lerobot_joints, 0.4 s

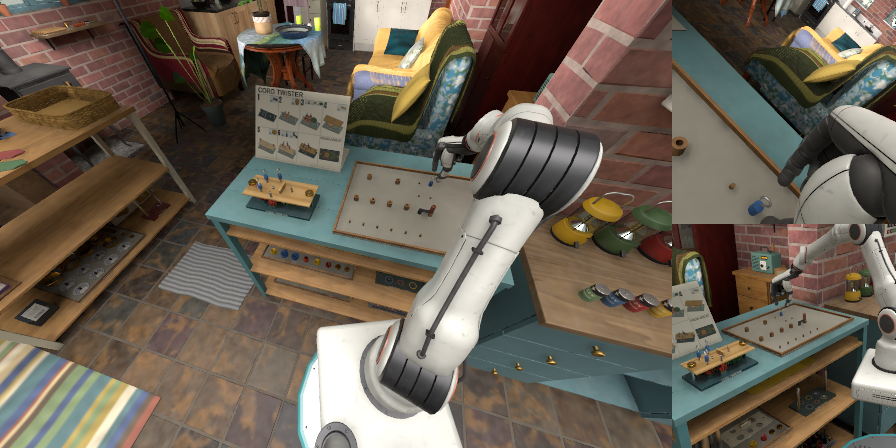R joints 34 26 89 23 38 -61, 685 -321 81, 4 -1 -100, 99 -11 5, 23, tips 21 35 177, 21 97 178, 9 62 106, -14 57 94, -30 55 84. Torso joints 434. Base. Head -6 51. Camera 17 147 645, 62 -6 -78, -10 -100 0
{"j1.pos": 34.2, "j2.pos": 25.9, "j3.pos": 89.4, "j4.pos": 23.1, "j5.pos": 38.1, "j6.pos": -60.9, "grip.pos": 17, "thumb_x.pos": 20.8, "thumb_y.pos": 35.3, "thumb_z.pos": 176.6, "index_x.pos": 21.1, "index_y.pos": 97.2, "index_z.pos": 178.5, "middle_x.pos": 9.1, "middle_y.pos": 62.5, "middle_z.pos": 105.7, "ring_x.pos": -14.0, "ring_y.pos": 57.2, "ring_z.pos": 93.8, "little_x.pos": -30.1, "little_y.pos": 55.3, "little_z.pos": 84.5, "t1.pos": 434.3, "forward.pos": 0.0, "left.pos": 0.0, "turn_left.pos": 0.0, "pan.pos": -5.7, "tilt.pos": 51.3}

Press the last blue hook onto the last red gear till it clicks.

{"j1.pos": 32.9, "j2.pos": 26.4, "j3.pos": 91.7, "j4.pos": 22.5, "j5.pos": 32.3, "j6.pos": -53.8, "grip.pos": 9, "thumb_x.pos": 21.0, "thumb_y.pos": 43.0, "thumb_z.pos": 176.6, "index_x.pos": 21.3, "index_y.pos": 88.3, "index_z.pos": 177.6, "middle_x.pos": 9.1, "middle_y.pos": 62.3, "middle_z.pos": 105.6, "ring_x.pos": -14.1, "ring_y.pos": 57.1, "ring_z.pos": 93.8, "little_x.pos": -30.4, "little_y.pos": 55.4, "little_z.pos": 84.6, "t1.pos": 434.3, "forward.pos": 0.0, "left.pos": 0.0, "turn_left.pos": 0.0, "pan.pos": -5.8, "tilt.pos": 51.3}
